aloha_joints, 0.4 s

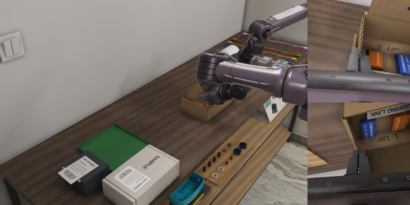R joints 106 55 -117 117 -59 -28 -22, 534 -226 140, 54 -4 -84, 17 98 6, 2. L joints 87 6 -114 97 -64 -66 1, 554 -29 107, 87 -2 -50, 1 -100 6, 2. Torso joints 746. Base. Camera -23 1028 823, 53 -66 -53, -79 -62 -1
[1.521, 0.109, -1.991, 1.693, -1.117, -1.155, 0.025, 0.02, 1.852, 0.953, -2.045, 2.050, -1.023, -0.487, -0.377, 0.02, 0.746, 0.000, 0.000, 0.000]

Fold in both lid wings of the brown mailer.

[1.506, 0.089, -2.040, 1.687, -1.068, -1.231, 0.031, 0.00, 1.829, 0.971, -2.065, 2.087, -0.970, -0.577, -0.398, 0.16, 0.746, 0.000, 0.000, 0.000]
